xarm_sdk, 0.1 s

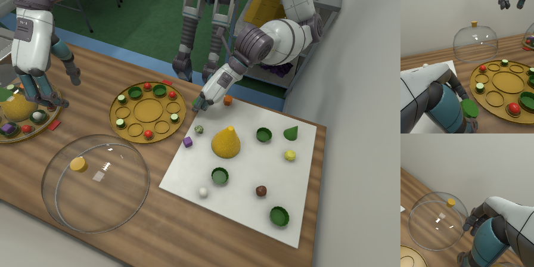R 840 -54 237, 0 0 -100, 100 9 0, 48, tips 21 24 153, 34 92 155, 9 92 154. L 621 215 57, -2 -43 -90, -100 5 0, 26, tips 22 -25 153, 23 -87 155, 9 -55 79. Base. Camera 1049 360 624, -47 -15 -87, -35 94 3
right.set_servo_cartesian([839.7, -54.1, 236.5, 179.8, 0.1, 95.0])
right.set_gripper_position(343)
right.move_thumb(21.4, 23.9, 153.2)
right.move_index(33.7, 92.5, 154.6)
right.move_middle(8.7, 92.3, 154.5)
left.set_servo_cartesian([620.6, 214.6, 56.7, -179.9, -25.5, -93.0])
left.set_gripper_position(186)
left.move_thumb(21.9, -24.7, 153.3)
left.move_index(22.7, -86.8, 154.9)
left.move_middle(8.6, -55.4, 78.8)
base.move(0.0, 0.0, 0.0)

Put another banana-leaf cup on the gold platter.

right.set_servo_cartesian([839.4, -54.3, 236.8, 179.8, 0.0, 95.0])
right.set_gripper_position(345)
right.move_thumb(21.5, 23.5, 153.3)
right.move_index(33.7, 92.0, 153.9)
right.move_middle(8.7, 92.2, 154.5)
left.set_servo_cartesian([618.6, 217.8, 58.6, -180.0, -15.9, -95.0])
left.set_gripper_position(79)
left.move_thumb(22.6, -33.8, 152.0)
left.move_index(23.7, -78.0, 153.4)
left.move_middle(8.6, -55.5, 78.6)
base.move(0.0, 0.2, 0.0)
